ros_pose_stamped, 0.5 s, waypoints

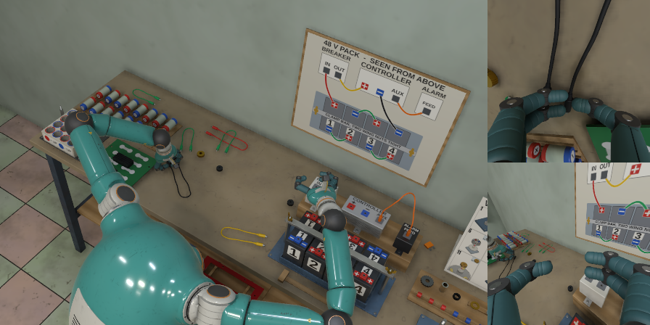R 598 -100 312, 54 81 -24, 83 -55 -1, 42, tips 0 -30 130, 12 29 130, -12 29 131. L 430 474 0, 26 19 -95, -96 15 -23, 6, tips 0 13 130, 12 -9 130, -12 -11 130. Base. Camera -398 -763 1603, 49 48 -73, 74 -67 5
right_pose: {position: {x: 0.5979, y: -0.1004, z: 0.3125}, orientation: {x: -0.695, y: -0.370, z: -0.542, w: 0.293}}
right_gripper: {position: 0.0421}
right_thumb: {thumb_x: 0.0000, thumb_y: -0.0303, thumb_z: 0.1296}
right_index: {index_x: 0.0115, index_y: 0.0289, index_z: 0.1303}
right_middle: {middle_x: -0.0115, middle_y: 0.0289, middle_z: 0.1306}
left_pose: {position: {x: 0.4297, y: 0.4738, z: 0.0002}, orientation: {x: -0.652, y: 0.740, z: -0.014, w: 0.163}}
left_gripper: {position: 0.0057}
left_thumb: {thumb_x: 0.0000, thumb_y: 0.0127, thumb_z: 0.1297}
left_index: {index_x: 0.0115, index_y: -0.0091, index_z: 0.1305}
left_middle: {middle_x: -0.0115, middle_y: -0.0112, middle_z: 0.1304}
base: {forward: 0.0000, left: 0.0000, turn_left: 0.000}

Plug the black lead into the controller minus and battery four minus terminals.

right_pose: {position: {x: 0.5979, y: -0.1003, z: 0.3124}, orientation: {x: -0.695, y: -0.370, z: -0.542, w: 0.293}}
right_gripper: {position: 0.0425}
right_index: {index_x: 0.0115, index_y: 0.0295, index_z: 0.1302}
right_middle: {middle_x: -0.0115, middle_y: 0.0295, middle_z: 0.1305}
left_pose: {position: {x: 0.4297, y: 0.4738, z: 0.0001}, orientation: {x: -0.652, y: 0.740, z: -0.014, w: 0.162}}
left_gripper: {position: 0.0000}
left_thumb: {thumb_x: 0.0000, thumb_y: -0.0084, thumb_z: 0.1125}
left_index: {index_x: 0.0115, index_y: 0.0085, index_z: 0.1190}
left_middle: {middle_x: -0.0115, middle_y: 0.0067, middle_z: 0.1192}
base: {forward: 0.0001, left: -0.0001, turn_left: 0.000}
